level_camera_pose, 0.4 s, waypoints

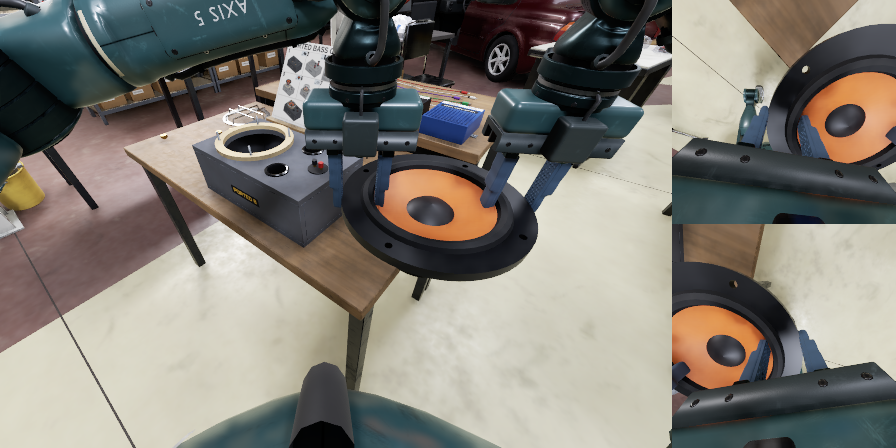R 214 207 268, -2 100 1, 100 2 -10, 40. L 28 207 276, 2 100 -2, 99 -3 -10, 40. Base. Head -2 43. Camera 533, 0 68 73, 100 0 0
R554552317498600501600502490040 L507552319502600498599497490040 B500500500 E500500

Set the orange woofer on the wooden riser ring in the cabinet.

R554551316500600501600500494027 L506550320501600499600499493027 B530549474
